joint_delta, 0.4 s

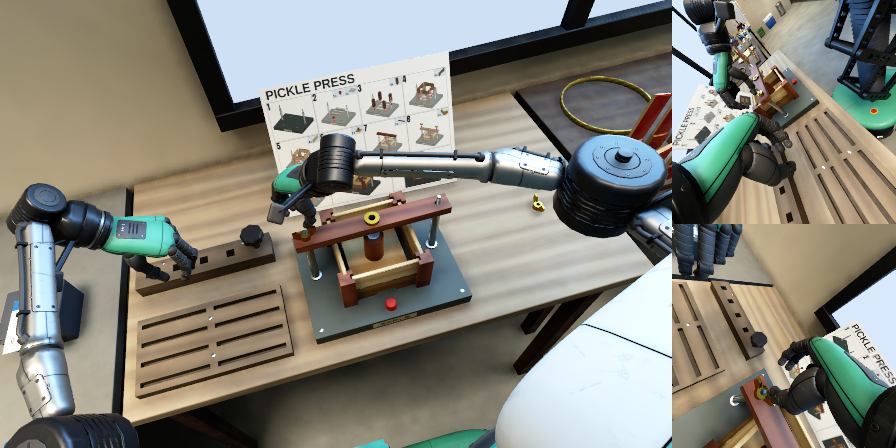R joints 92 -4 -89 65 63 -61 43, 545 193 192, 0 0 -100, 84 54 0, 36, tips 18 26 123, 24 77 125, 7 77 125, -10 40 66, -21 39 59. L joints 71 61 -54 59 110 -101 -91, 490 425 197, 0 0 -100, 2 100 0, 19, tips 15 -30 125, 24 -64 125, 7 -64 125, -9 -40 66, -22 -39 59. Torso joints 305. Base. Camera 70 182 796, 59 -6 -81, -24 -97 -10

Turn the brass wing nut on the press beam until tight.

R501496493549468467581510t493490501i500500500m500500500r500500499l500500500 L500500500499500500499499t500500499i500500500m500500500r500500500l500500500 B500500499
